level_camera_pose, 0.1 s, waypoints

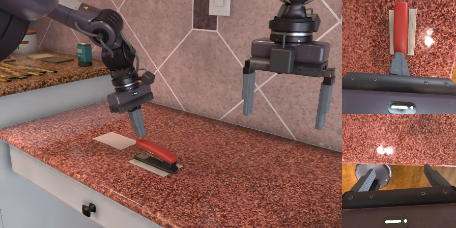R 187 191 577, 0 100 0, 83 0 -55, 110. L -79 351 903, 25 97 -3, -71 16 -69, 0. Camera 429, 0 32 95, 100 -1 0
R547548394500600500583500445110 L480588476525597497429516431000

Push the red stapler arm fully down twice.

L479596476524597496429515431001
